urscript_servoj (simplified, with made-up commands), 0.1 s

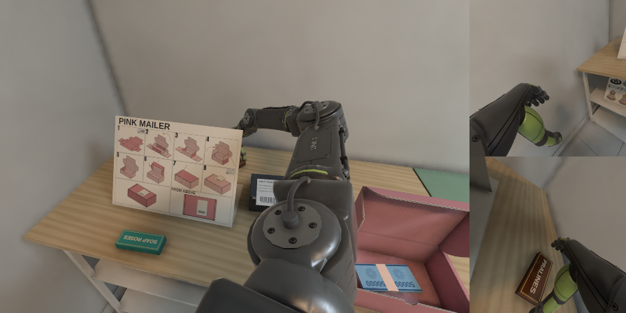R joints 69 91 -96 58 120 -29 -26, 368 -748 55, 1 -5 -100, 93 -36 3, 96, tips 15 -26 114, 21 119 115, 4 121 116, -13 121 113, -28 116 93. L joints 106 66 -125 127 27 -31 93, 465 168 143, 18 -36 -92, -95 19 -26, 73, tips 15 -3 124, 21 -91 125, 4 -91 125, -13 -91 121, -28 -92 108. Torso joints 427. Base. Head -66 37. Camera 56 -81 590, 32 -73 -61, -91 -41 0
right: servoj([1.1961, 1.5874, -1.6795, 1.0163, 2.1007, -0.5095, -0.4500])
right: rq_move(0)
right: set_thumb([0.015, -0.026, 0.114])
right: set_index([0.021, 0.119, 0.115])
right: set_middle([0.004, 0.121, 0.116])
right: set_ring([-0.013, 0.121, 0.113])
right: set_little([-0.028, 0.116, 0.093])
left: servoj([1.8489, 1.1463, -2.1848, 2.2195, 0.4718, -0.5493, 1.6161])
left: rq_move(62)
left: set_thumb([0.015, -0.003, 0.124])
left: set_index([0.021, -0.091, 0.125])
left: set_middle([0.004, -0.091, 0.125])
left: set_ring([-0.013, -0.091, 0.121])
left: set_little([-0.028, -0.092, 0.108])
set_torso([0.427])
set_base([0.000, 0.000, 0.0000])
set_head([-1.1515, 0.6483])

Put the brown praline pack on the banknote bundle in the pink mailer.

right: servoj([1.1797, 1.5719, -1.6941, 0.9929, 2.1560, -0.4922, -0.4920])
right: set_thumb([0.015, -0.027, 0.114])
right: set_index([0.021, 0.120, 0.115])
right: set_middle([0.004, 0.121, 0.117])
right: set_little([-0.029, 0.117, 0.092])
left: servoj([1.8487, 1.1453, -2.1848, 2.2185, 0.4722, -0.5491, 1.6162])
left: set_little([-0.028, -0.093, 0.108])
set_base([0.000, 0.000, 0.0006])
